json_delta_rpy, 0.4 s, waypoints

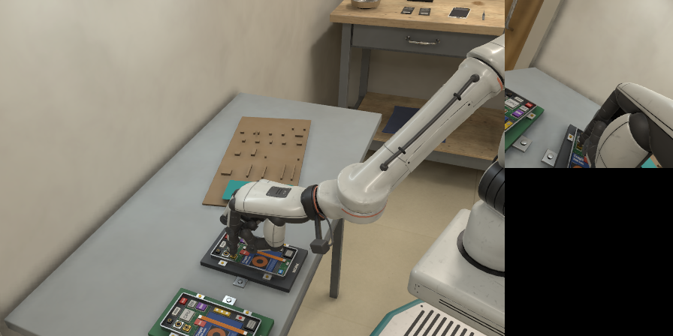R 432 478 45, 38 23 -89, 86 25 44, 0, tips 30 63 114, 24 68 177, 9 62 105, -14 57 94, -32 55 85. Base. Camera -74 927 706, 58 -58 -57, -74 -67 -5

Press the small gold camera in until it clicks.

{"arm": {"position": {"x": 0.0, "y": -0.8, "z": -15.4}, "rotation": {"roll": -0.1, "pitch": 0.1, "yaw": 0.0}, "thumb": {"thumb_x": 0.7, "thumb_y": -0.1, "thumb_z": 0.3}, "index": {"index_x": -0.6, "index_y": 0.8, "index_z": 0.7}, "middle": {"middle_x": 0.0, "middle_y": 0.0, "middle_z": -0.1}, "ring": {"ring_x": -0.1, "ring_y": -0.1, "ring_z": 0.2}, "little": {"little_x": 0.0, "little_y": -0.4, "little_z": 0.2}}, "base": {"forward": -0.4, "left": 0.4, "turn_left": 0.0}}
